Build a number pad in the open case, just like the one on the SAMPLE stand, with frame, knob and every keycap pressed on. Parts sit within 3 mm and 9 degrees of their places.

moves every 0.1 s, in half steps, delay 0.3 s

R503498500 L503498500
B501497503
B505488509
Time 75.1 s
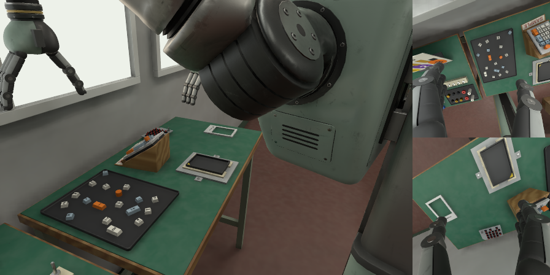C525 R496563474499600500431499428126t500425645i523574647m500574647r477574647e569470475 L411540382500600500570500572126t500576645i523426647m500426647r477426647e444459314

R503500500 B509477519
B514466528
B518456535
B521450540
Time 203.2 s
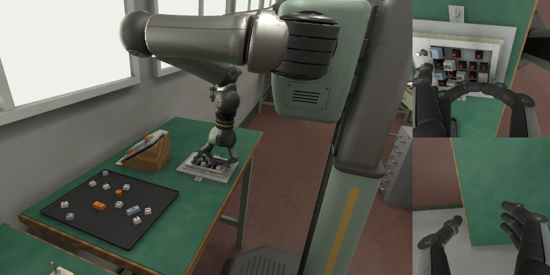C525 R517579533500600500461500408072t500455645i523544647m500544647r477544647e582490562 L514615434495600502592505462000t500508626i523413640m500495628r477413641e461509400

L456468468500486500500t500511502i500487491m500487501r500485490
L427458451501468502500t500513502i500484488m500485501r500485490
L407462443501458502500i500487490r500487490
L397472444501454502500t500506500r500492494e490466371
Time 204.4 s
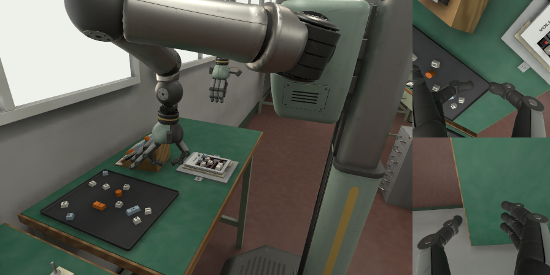C525 R517579533500600500461500408072t500455645i523544647m500544647r477544647e582490562 L468604414494600498597506525024t500522628i523397629m500480631r477397629e458497352

L381510494499454503500
L381516498499452503500e489516546
L391522505499456503500e488522557
L402528508499460503500e489528568
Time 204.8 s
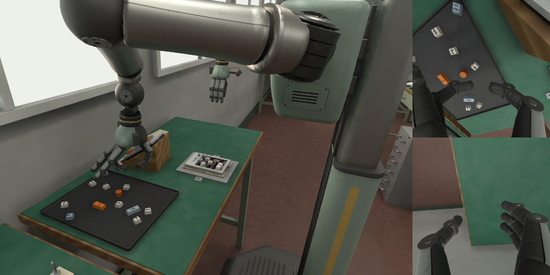C525 R517579533500600500461500408072t500455645i523544647m500544647r477544647e582490562 L441606410495600495582507556024t500522629i523397629m500480631r477397629e459500349

L425530510500468504500e491536560
L457528508500478504500e495534540
L481522503501488502500e498520528
Le500510513
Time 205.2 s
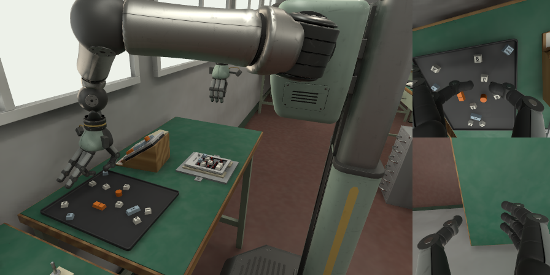C525 R517579533500600500461500408072t500455645i523544647m500544647r477544647e582490562 L417611410496600493559508580024t500522629i523397629m500480631r477397629e456504361

hold
hold
hold
hold
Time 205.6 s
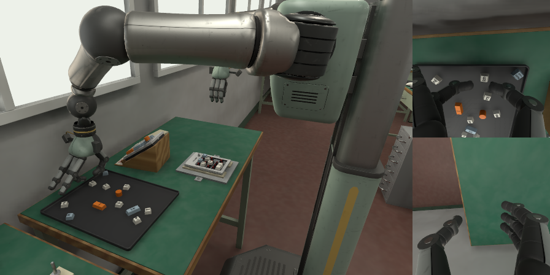C525 R517579533500600500461500408072t500455645i523544647m500544647r477544647e582490562 L410616411496600492550508586024t500522629i523397629m500480631r477397629e456509367

L502498499
L503498501
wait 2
L502498499
hold
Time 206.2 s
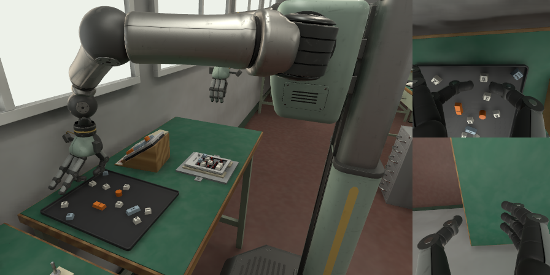C525 R517579533500600500461500408072t500455645i523544647m500544647r477544647e582490562 L410616411496600492550509586024t500522629i523397629m500480631r477397629e456509366

L502500499
L501512497500498500500
L501526497t500497500m500502500
L501526497t500494500m500505500
L502516499
Lm500505500
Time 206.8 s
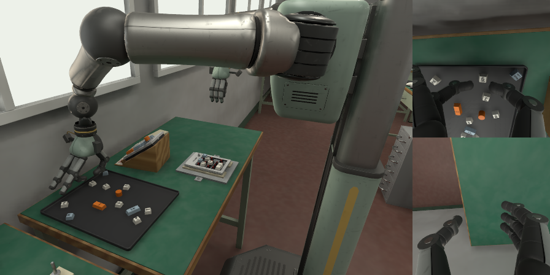C525 R517579533500600500461500408072t500455645i523544647m500544647r477544647e582490562 L410617412496600492550509586024t500522629i523397629m500480631r477397629e456510367

L504500498t500497500m500505500
Lm500505500
Lt500497500m500505500
Lt500497500m500505500
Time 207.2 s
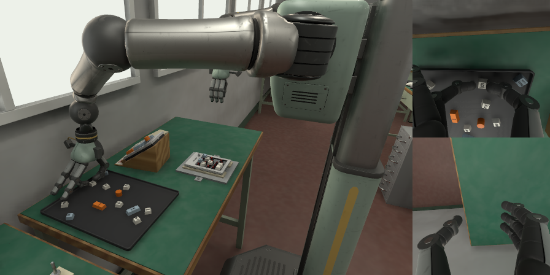C525 R517579533500600500461500408072t500455645i523544647m500544647r477544647e582490562 L410621412496600492549509587015t500517629i523397629m500484631r477397629e456512368

Lt500501500m500501500
L501500497t500499499i500501501m500504498r500501501
Lt500497498i500505504m500506496r500504504
Lt500497498i500507506m500505497r500507506
Lt500496498i500507505m500507497r500507506
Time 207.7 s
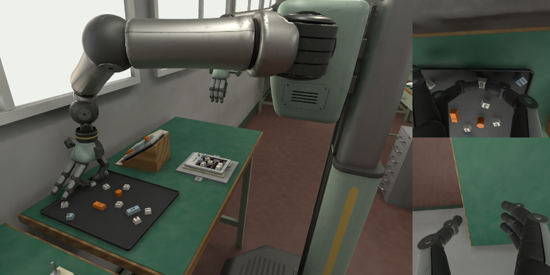C525 R517579533500600500461500408072t500455645i523544647m500544647r477544647e582490562 L410620411496600492549509587009t500515629i523397629m500489631r477397629e456512368

Li500506505m500507496r500507505
L502496499i500506505r500507505
L506486495i500507504
L515472490i500506504r500507504
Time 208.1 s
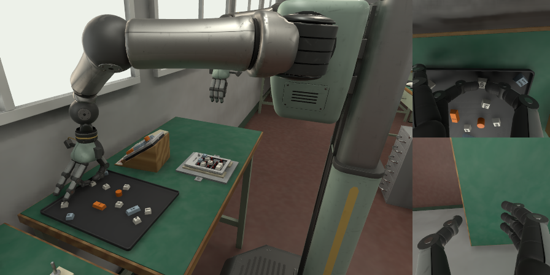C525 R517579533500600500461500408072t500455645i523544647m500544647r477544647e582490562 L410621411496600492549509587009t500515629i523404635m500489631r477404635e456512368

L543460479
L582454467500498500500i500507504r500506504
L609458462500496500500i500506503r500506503
L620466468500494500500
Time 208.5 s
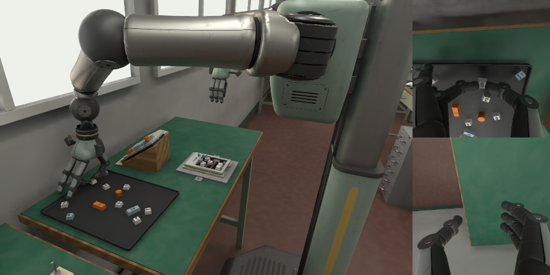C525 R517579534500600500461500408072t500455645i523544647m500544647r477544647e582490562 L413617410496600492549509587009t500515629i523411640m500489631r477412640e456510366

L625474479i500504502r500502501e514484446
L627480491499496498500i500504502r500503501e509488469
L630486505499496498500e503488496
L627490518499496498500e495476527
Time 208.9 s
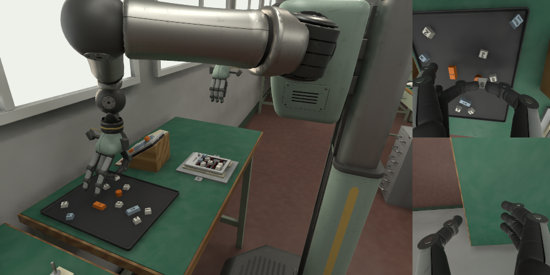C525 R517579533500600500461500408072t500455645i523544647m500544647r477544647e582490562 L436608403495600492546509588009t500515629i523417643m500489631r477419644e458504348

L627492531499496498500i500502501r500502501e488480553
L621494543500494500500e485494579
L617500556e486488607
L609502567499496498500e492482633
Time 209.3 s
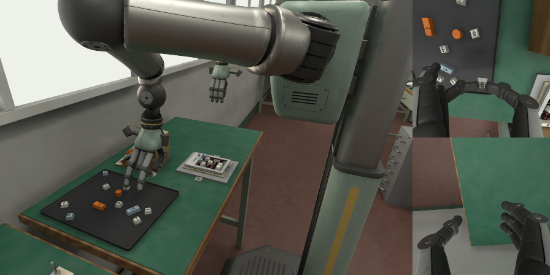C525 R517579533500600500461500408072t500455645i523544647m500544647r477544647e582491562 L464605406496600492544509589009t500515629i523421645m500489631r477421645e459500346

L601502579499496498500e501496642
L594506587500496500500e511514641
L584510590502494499500e528506640
L567512587e538494624
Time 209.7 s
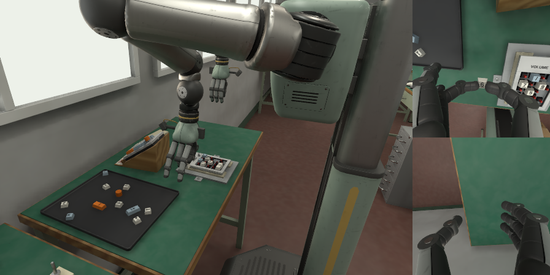C525 R517578533500600500461500408072t500455645i523544647m500544647r477544647e582490562 L488605419496600492541509591009t500515629i523422645m500489631r477422645e457497369

L549516572502498499500e531504591
L530516548502498499500e519514553
L514512524
hold
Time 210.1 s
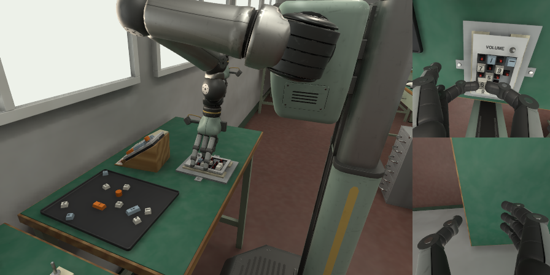C525 R517579534500600500461500408072t500455645i523544647m500544647r477544647e582490562 L505608439496600491538509592009t500515629i523422645m500489631r477422645e462497399

L502500499
hold
hold
L499506498500502500500
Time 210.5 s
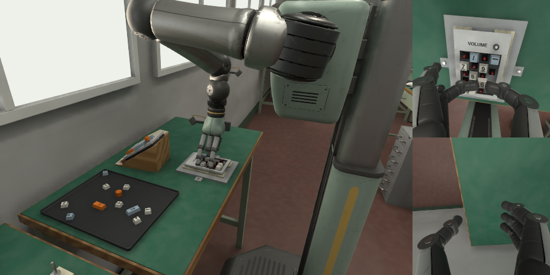C525 R517579533500600500461500408072t500455645i523544647m500544647r477544647e582490562 L508610444497600492537509592009t500515629i523422645m500489631r477422645e465500407

L496512497
L499514498500502500500
L501514497m500505498
L501510497t500499499m500502499
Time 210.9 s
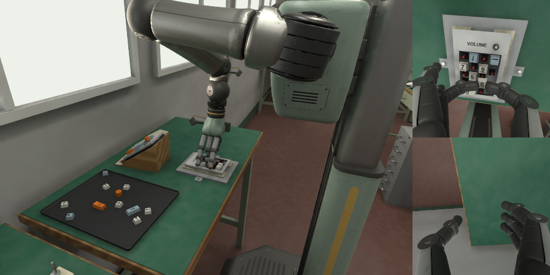C525 R517579534500600500461500408072t500455645i523544647m500544647r477544647e582490562 L508611444497600492538509592009t500515629i523422645m500489631r477422645e465500407

L501504497t500501500m500499500
hold
Lt500502500m500498500
Lt500503500i500492496m500496500r500492496
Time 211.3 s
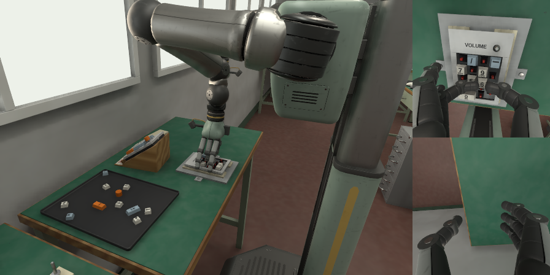C525 R517579534500600500461500408072t500455645i523544647m500544647r477544647e582490562 L508614444497600492539509592009t500515629i523422645m500489631r477422645e465502407

Lt500502500i500486492m500496500r500486492
L501492497t500501500i500486492r500483490
L501488497t500497500i500482487m500502500r500481487
L500486496504500498500t500494500m500505500
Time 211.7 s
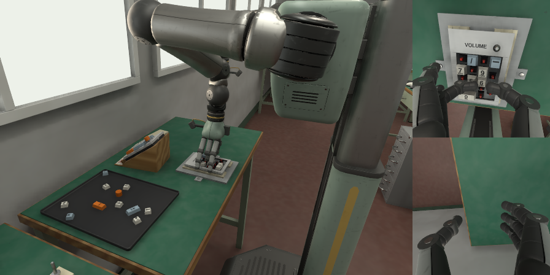C525 R517579534500600500461500408072t500455645i523544647m500544647r477544647e582490562 L508614444497600492539509592013t500517629i523418644m500487631r477419644e465502408

L499488494507500496500t500494500
L500492496t500495500m500505500
Lt500496500m500505500
L502498499t500497500m500505500
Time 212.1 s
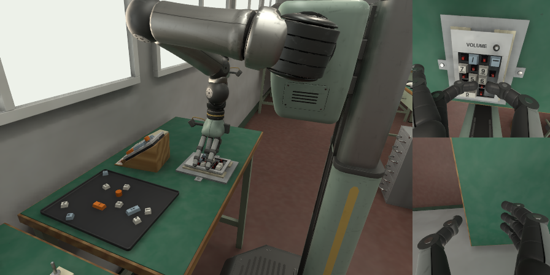C525 R517579534500600500461500408072t500455645i523544647m500544647r477544647e582490562 L507612444497600493539508592011t500516629i523401632m500487631r477400631e465501406

Lt500496500m500505500
Lt500496500
L501504497t500498499m500501499
L501510497t500498498i500502501m500504497r500501500
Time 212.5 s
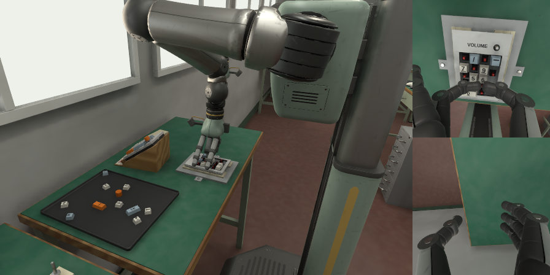C525 R517579534500600500461500408072t500455645i523544647m500544647r477544647e582490562 L507611443498600495539505592000t500511629i523398630m500493631r477398630e464501404

L502514499i500505505m500505497r500503502
L502516499i500506505r500504503
L501516497i500505504r500502502
L500516496i500505504
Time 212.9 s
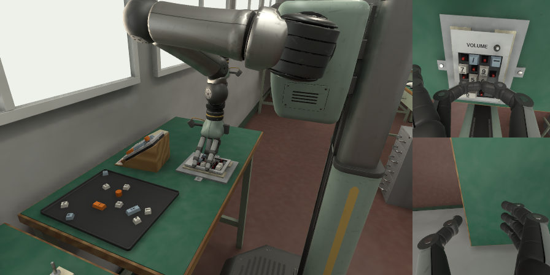C525 R517579534500600500461500408072t500455645i523544647m500544647r477544647e582490562 L507612443498600495539505592000t500509629i523399630m500494631r477399631e464501404

L500516496t500497499i500506504m500506497r500499499
Li500507504m500507498r500502502
Li500507504r500504503
Li500507504r500504503
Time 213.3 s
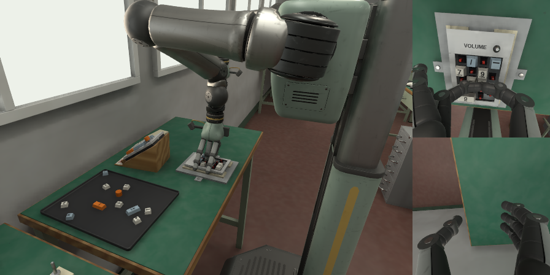C525 R518579534500600500461500408072t500455645i523544647m500544647r477544647e582490562 L507615444498600495539505592000t500509627i523405635m500495629r477404635e464503405

L498508492i500506503m500506498
L491496482t500501501i500499500m500501500r500499499
L478482464498496501500t500508502i500490494m500491501r500492494
L459474440500488500500t500513503i500483488m500485501
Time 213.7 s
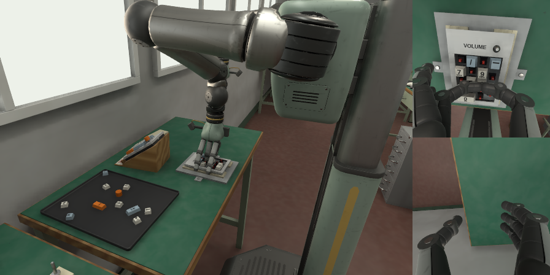C525 R517579534500600500461500408072t500455645i523544647m500544647r477544647e582490562 L507615444498600495539505592000t500508627i523414640m500495629r477408638e464504405

L442472419500480500500t500512501i500486490m500486501r500492494
L436480406498476501500i500491493
L434488406498474501500r500496496e485480383
L435494409498474501500r500496496e493484381
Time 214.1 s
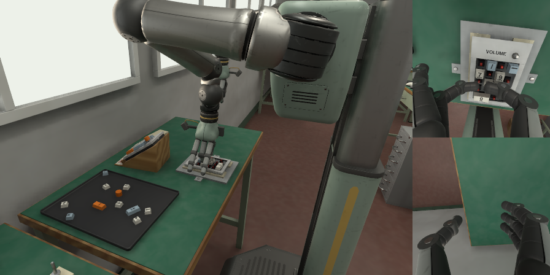C525 R517579534500600500461500408072t500455645i523544647m500544647r477544647e582490562 L501611435499600495533505594012t500516629i523404634m500486630r477403635e461501396

L435498407498474501500e502490377
L435502405498476501500
L435502407498476501500e518514373
L435506407497474499500e526530380
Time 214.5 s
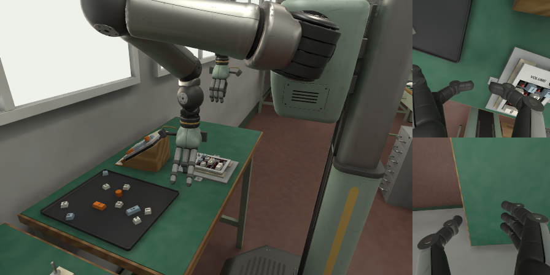C525 R517579534500600500461500408072t500455645i523544647m500544647r477544647e582490562 L486609415499600493514507599024t500522629i523398630m500480631r477399630e457496370

L437512408497474499500e531524396
L442516417498478501500
L450518429498480501500
L465520452498486501500e517524463
